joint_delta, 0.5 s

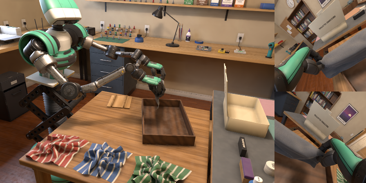R joints 53 13 -24 81 11 -63 20, 720 -134 922, 34 3 -94, 94 7 34, 1, tips 17 40 123, 23 56 125, 6 55 124, -10 43 56, -22 42 51. L joints 70 25 -59 84 16 -68 57, 703 91 923, 34 2 -94, -94 -7 -34, 0, tips 17 -40 124, 23 -55 126, 7 -52 125, -10 -43 56, -22 -42 51. Torso joints 217. Base. Camera 809 -1199 1425, -18 89 -42, 98 21 4

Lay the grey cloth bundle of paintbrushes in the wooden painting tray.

R500500500500501501500499t502521491i497487495m499490495r500499500l501499501 L500499500499500500500500t501477490i497514494m498511494r500500500l500500500 B503503502
